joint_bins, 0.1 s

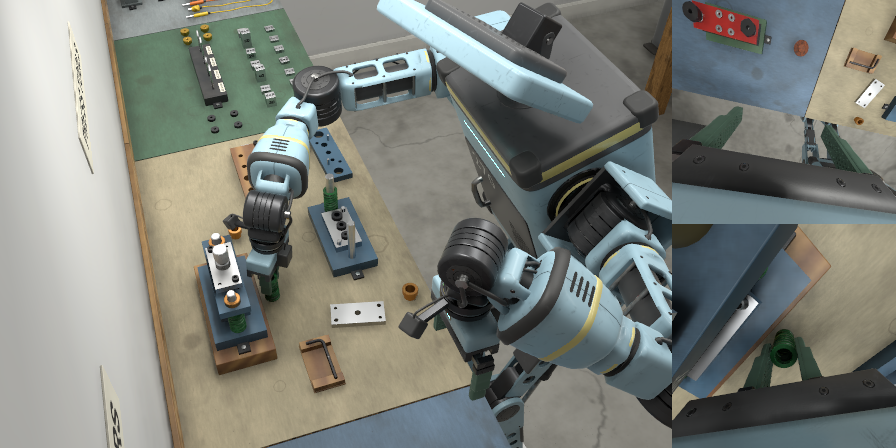R joints 107 12 -96 72 -95 83 -84, 565 -51 927, 6 -4 -100, -57 -82 0, 30. L joints 146 72 -93 109 112 -115 42, 376 398 1204, 0 0 -100, 0 -100 0, 110. Torso joints 458. Base. Camera 679 897 2060, -18 -67 -72, -95 30 -4

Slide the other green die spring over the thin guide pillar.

131 130 130 132 130 131 130 0 128 128 128 128 128 128 128 255 128 128 128 128
